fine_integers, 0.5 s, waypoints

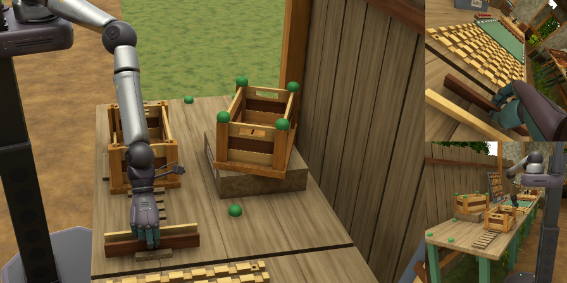R 198 -637 46, 0 0 -100, -25 -97 0, 5, tips 15 37 124, 23 57 126, 6 57 125, -10 41 64, -21 40 57. Base. Camera -93 -1647 977, 36 78 -51, 91 -42 1
19753,-63692,4602,-31167,3880,-5,519,1498,3654,12412,2339,5657,12568,611,5690,12494,-1022,4061,6424,-2120,3967,5737,0,0,0

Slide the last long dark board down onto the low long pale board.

19709,-63370,7394,-31193,4167,-58,0,1714,5624,11660,2184,4607,12189,612,4858,12106,-1017,4053,6005,-2107,4068,5399,-8,-7,0
